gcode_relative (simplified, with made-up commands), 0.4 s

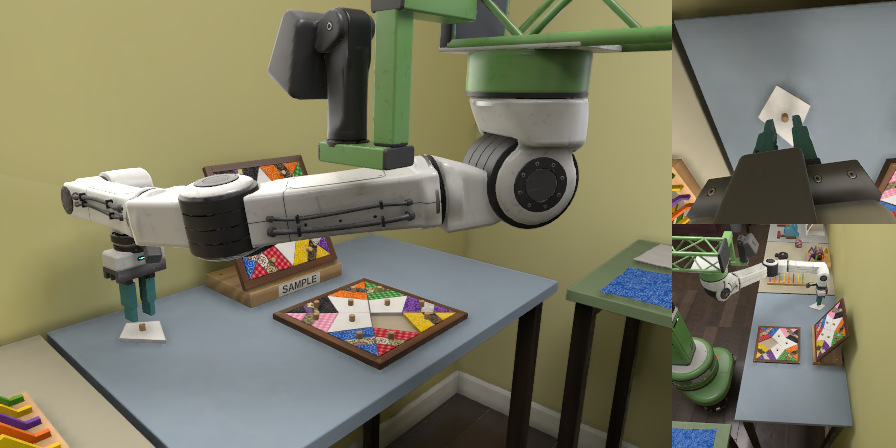R 911 244 887, 0 0 -100, 11 -99 0, 25. Base. Camera 41 627 1290, 67 -69 -26, -72 -70 0

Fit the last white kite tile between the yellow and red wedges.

G91 G1 X0.4 Y-1.8 Z-12.6
